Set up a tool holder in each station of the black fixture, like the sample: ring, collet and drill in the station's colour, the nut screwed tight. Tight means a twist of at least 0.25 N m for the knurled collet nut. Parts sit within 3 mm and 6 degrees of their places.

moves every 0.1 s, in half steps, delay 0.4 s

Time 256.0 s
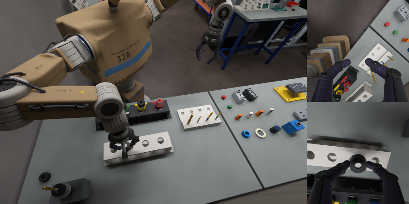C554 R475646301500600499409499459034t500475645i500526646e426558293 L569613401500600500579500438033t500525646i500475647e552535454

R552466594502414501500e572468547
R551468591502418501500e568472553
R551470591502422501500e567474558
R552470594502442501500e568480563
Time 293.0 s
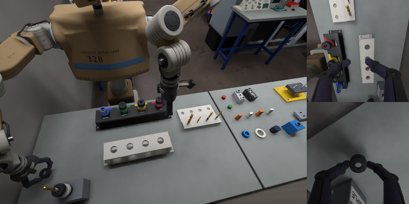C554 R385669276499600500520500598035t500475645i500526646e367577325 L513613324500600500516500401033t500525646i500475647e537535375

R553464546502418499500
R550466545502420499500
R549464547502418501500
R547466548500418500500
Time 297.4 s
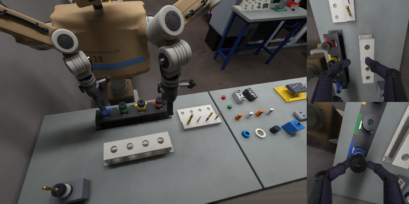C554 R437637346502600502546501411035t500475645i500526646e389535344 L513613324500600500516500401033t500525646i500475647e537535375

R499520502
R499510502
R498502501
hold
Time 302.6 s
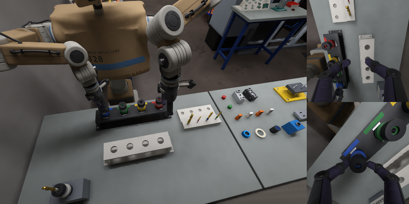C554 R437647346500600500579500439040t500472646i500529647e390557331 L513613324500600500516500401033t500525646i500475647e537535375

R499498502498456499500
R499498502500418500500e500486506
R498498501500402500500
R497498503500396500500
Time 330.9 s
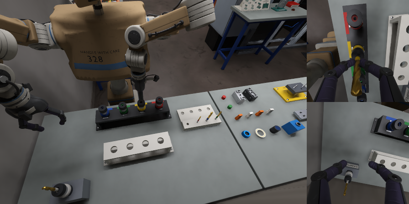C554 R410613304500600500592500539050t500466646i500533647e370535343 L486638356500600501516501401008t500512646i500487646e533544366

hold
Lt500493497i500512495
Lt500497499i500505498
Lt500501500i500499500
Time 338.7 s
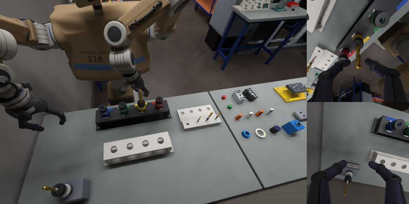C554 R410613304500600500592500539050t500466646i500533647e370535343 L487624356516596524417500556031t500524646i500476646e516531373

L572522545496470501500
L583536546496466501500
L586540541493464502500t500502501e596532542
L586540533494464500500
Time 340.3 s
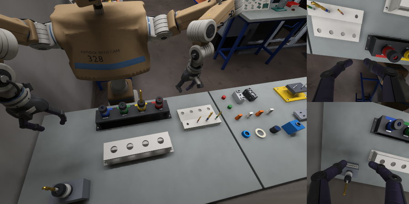C554 R411613304500600500592500539050t500466646i500533647e370535343 L546636364494600508410498456024t500521646i500480646e575552404

L545556438493474494500e496550449
L527572456493480494500e500562456
L510580480495488495500e504562472
L502570494497494497500e505554483
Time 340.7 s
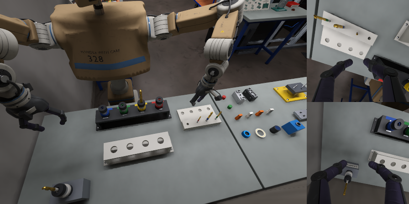C554 R411613304500600500592500539050t500466646i500533647e370535343 L560644352496600504421499438024t500521646i500480646e575556399

L497548497e505542491
L496524499496500499500e503522497
hold
hold
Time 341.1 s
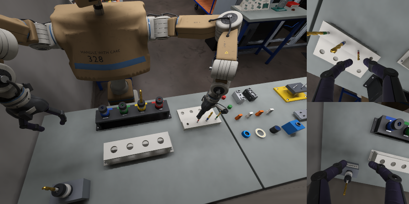C554 R411613304500600500592500539050t500466646i500533647e370535343 L567660343499600501431500427024t500521646i500480646e575567391

hold
hold
hold
L496496501
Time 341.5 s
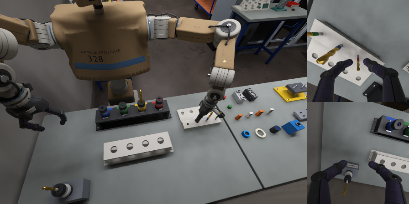C554 R411612304500600500592500539050t500466646i500533647e370535343 L567667342499600500432499427024t500521646i500480646e576572390

hold
L496496501
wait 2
L497500503501500498500
L496502505t500495500i500504500
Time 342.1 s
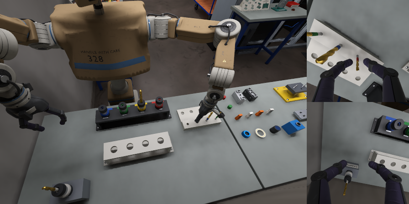C554 R411613304500600500592500539050t500466646i500533647e370535342 L567666342499600500432499427024t500521646i500480646e576572390

hold
Lt500495500i500504500
Lt500495500i500505500
Lt500495500
Lt500495500i500504500
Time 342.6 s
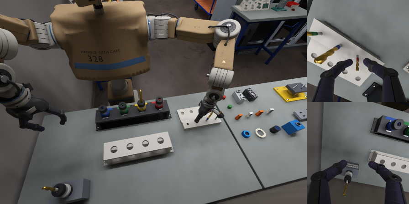C554 R411613304500600500592500539050t500466646i500533647e370535342 L567667342500600500432500427020t500519646i500482646e576573390

Lt500495500i500505500
Lt500495500
Lt500495500i500505500
Lt500498499i500503499
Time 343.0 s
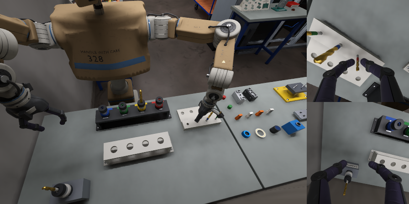C554 R411613304500600500592500539050t500466646i500533647e370535342 L567667342500600500432500427009t500512646i500487646e576573390

Lt500496497i500508496
L498498501t500495497i500511495
Lt500494497i500509496
Lt500493497i500509496
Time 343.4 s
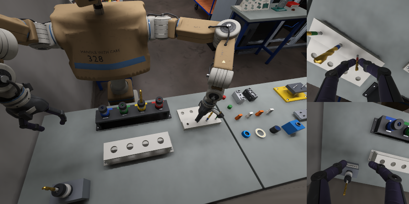C554 R411613304500600500592500539050t500466646i500533647e370535342 L567667342500600500432500427003t500508647i500489647e576573390

hold
L498492501
L498488501
L497486503
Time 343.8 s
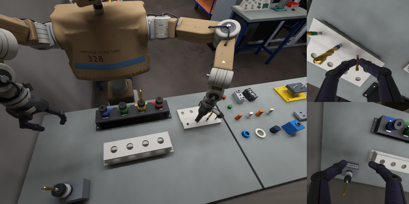C554 R411613304500600500592500539050t500466646i500533647e370535342 L567667342500600500432500427002t500508646i500490646e576573390

L497486503
hold
L498494501
hold
hold
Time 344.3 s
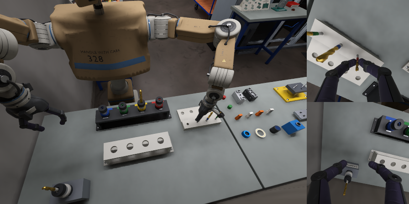C554 R411613304500600500592500539050t500466646i500533647e370535342 L567666342500600500432500427001t500508646i500490646e576572390

L498478501
L497458503
L488440505500492500500
L479434507502486499500
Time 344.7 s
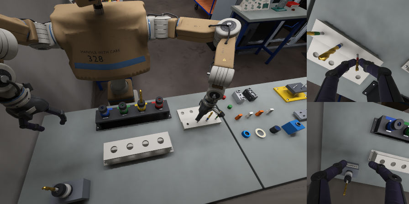C554 R411613304500600500592500539050t500466646i500533647e370535342 L567665342500600500432500427001t500508646i500490646e576572390

L463432512502482499500
L450438515500478500500e487458501
L439442518502476501500e482446499
L433446523502474501500e477448493
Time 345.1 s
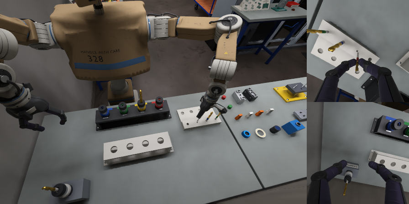C554 R411613304500600500592500539050t500466646i500533647e370535343 L565654343500600500436500423001t500508646i500490646e576567392

L427452523502472499500e475450493
L425456524502472501500e474458489
L420458527502470501500e475466487
L418460527502470501500e469462485
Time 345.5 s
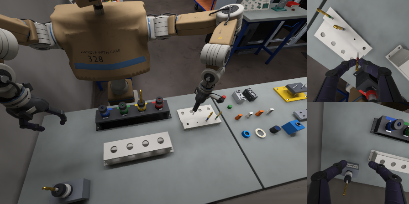C554 R411613304500600500592500539050t500466646i500533647e370535343 L553642347501600500450500413001t500508646i500490646e573557394

L415462528504470501500e463456483
L416462526503472503500e461458483
L414464526501472502500
L413466527501474502500
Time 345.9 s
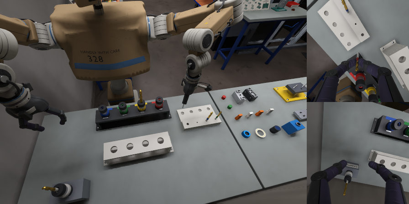C554 R411613304500600500592500539050t500466646i500533647e370535343 L539635351501600500467501405001t500508646i500490646e569551393

L424474526501478502500
L436484521501482502500
L457500513501488502500
L477512508
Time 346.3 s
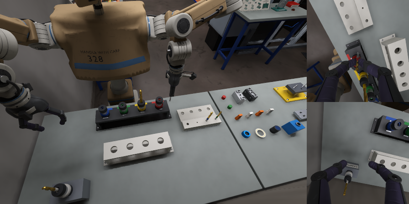C554 R411613304500600500592500539050t500466646i500533647e370535343 L519626357501600501490501401001t500508646i500490646e560540389

L493510504
hold
hold
hold
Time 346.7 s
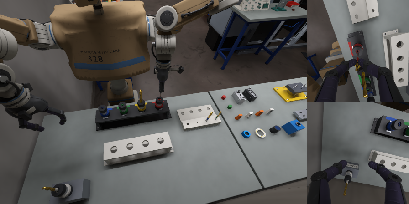C554 R410613304500600500592500539050t500466646i500533647e370535342 L510626360500600502499502400001t500508646i500490646e555538385

hold
hold
L499500502
hold
hold
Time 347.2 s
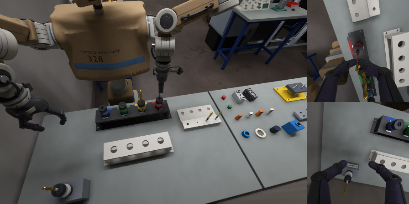C554 R411613304500600500592500539050t500466646i500533647e370535343 L510627360500600502499502400001t500508646i500490646e555539385

hold
L499506502502500499500
L501516502504500499500
L499518502
L499514502
L499514504
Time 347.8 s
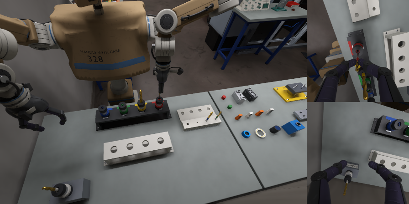C554 R411613304500600500592500539050t500466646i500533647e370535343 L510627360500600502499502400001t500508646i500490646e555539384

L499512504
L498506501
hold
hold
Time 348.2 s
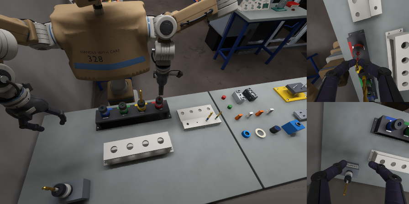C554 R411613304500600500592500539050t500466646i500533647e370535343 L511631360500600504499504400001t500508646i500490646e555542382

L499498504
L499500504
L499512502
L499524502e494510486
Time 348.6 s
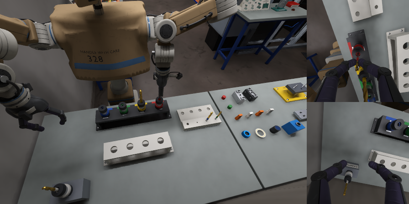C554 R411613304500600500592500539050t500466646i500533647e370535343 L510633360500600504499504400001t500508646i500490646e555542381

L499530502
L499526504
L499516504
hold
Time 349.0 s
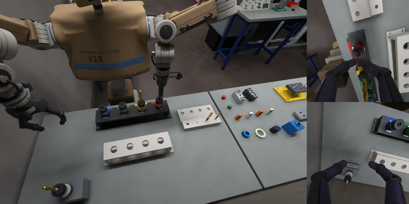C554 R411613304500600500592500539050t500466646i500533647e370535342 L511635360500600504499504400001t500508646i500490646e555544380

hold
hold
L498498501t500497499i500505498
Lt500499500i500501500
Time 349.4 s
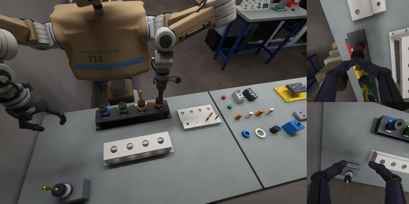C554 R411613304500600500592500539050t500466646i500533647e370535342 L511640360500600504499504400001t500508646i500490646e555546378

Lt500502500i500498500
Lt500504500i500496500
Lt500512500i500489500
Lt500524500i500477500
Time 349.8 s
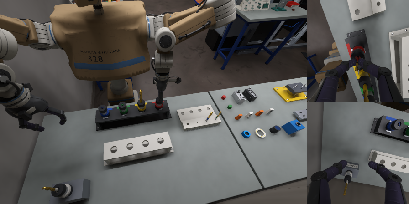C554 R411613304500600500592500539050t500466646i500533647e370535342 L510640360500600504499504400002t500509646i500490646e555546378

Lt500522500
hold
hold
hold
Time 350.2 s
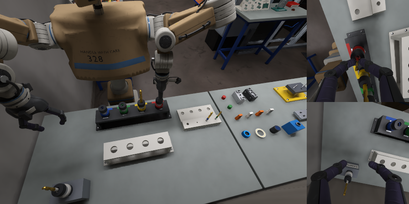C554 R411613304500600500592500539050t500466646i500533647e370535342 L510640360500600504499504400010t500513646i500486646e555546378

hold
hold
L499498504498490499500
L499500504498478499500
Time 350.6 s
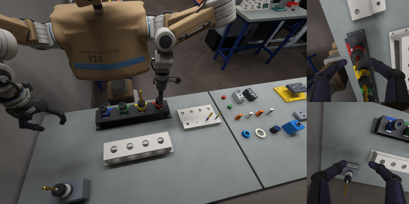C554 R411613304500600500592500539050t500466646i500533647e370535342 L510640360500600504499504400053t500535646i500466647e555546378

L499502502496466499500
L499506502494460498500
L499514504496468499500
L499524504498480499500
L499530502
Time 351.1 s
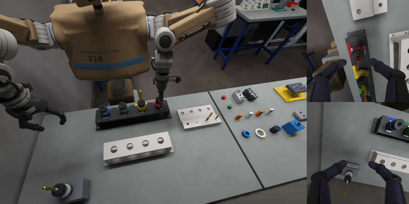C554 R411613304500600500592500539050t500466646i500533647e370535342 L510640360500600503510503401053t500535646i500465647e555546378

L499528502t500495500i500505500
L499518504
Lt500495500i500505500
Lt500495500i500505500
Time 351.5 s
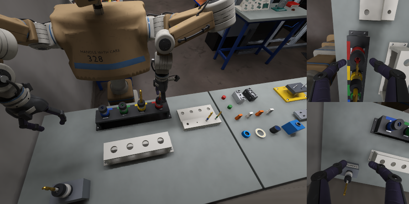C554 R411613304500600500592500539050t500466646i500533647e370535342 L511645360500600501530501405053t500535646i500465647e555549375

Lt500495500i500505500
Lt500495500i500505500
Lt500498500i500501500
Lt500490497i500515496
